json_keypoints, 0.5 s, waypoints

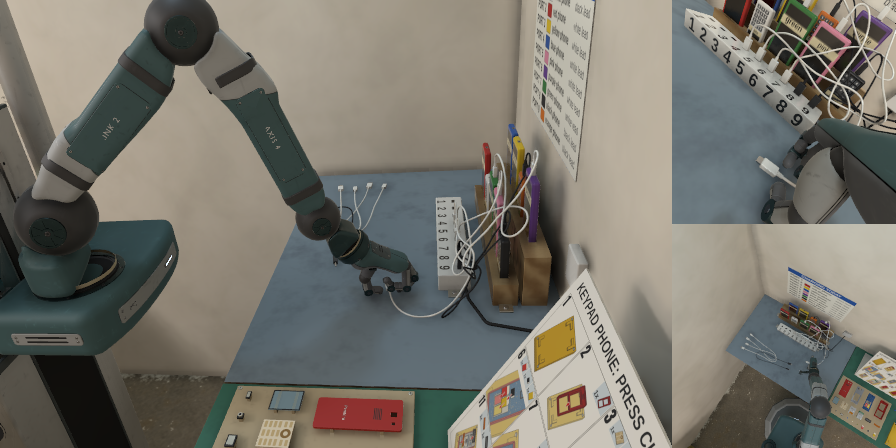R 535 195 -1, -2 14 -99, 99 16 0, 12, tips 18 28 107, 18 66 108, 7 43 74. Base. Camera 611 -655 606, -17 87 -46, 99 13 -11
{"arm": {"points": [537.1, 178.0, 117.4, 518.8, 192.0, -1.5, 550.3, 197.1, -1.4], "thumb": [17.6, 27.7, 106.5], "index": [17.9, 66.0, 107.9], "middle": [6.5, 43.2, 73.9]}, "base": [0.0, 0.0, 0.000]}

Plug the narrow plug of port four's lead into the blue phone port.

{"arm": {"points": [536.8, 177.7, 112.0, 522.4, 192.4, -6.8, 546.5, 196.4, -6.8], "thumb": [17.7, 32.8, 106.0], "index": [17.8, 61.0, 107.6], "middle": [5.7, 43.0, 73.8]}}
